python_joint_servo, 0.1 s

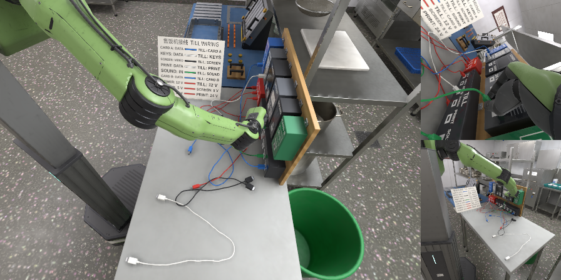R joints -26 64 57 34 32, 374 -638 1028, 50 -31 -81, 83 44 35, 1, tips 15 37 124, 16 59 126, 7 46 62, -10 43 56. Torso joints 929. Base. Camera -178 -756 1628, 52 31 -79, 54 -84 2
arm.servo_j([-0.460, 1.118, 0.990, 0.601, 0.553])
arm.gripper.move(0.001)
arm.move_thumb(0.015, 0.037, 0.124)
arm.move_index(0.016, 0.059, 0.126)
arm.move_middle(0.007, 0.046, 0.062)
arm.move_ring(-0.010, 0.043, 0.056)
torso.move(0.929)
base.move(0.000, 0.000, 0.000)

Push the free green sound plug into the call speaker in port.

arm.servo_j([-0.432, 1.095, 0.963, 0.624, 0.542])
arm.gripper.move(0.000)
arm.move_thumb(0.017, 0.045, 0.121)
arm.move_index(0.017, 0.050, 0.123)
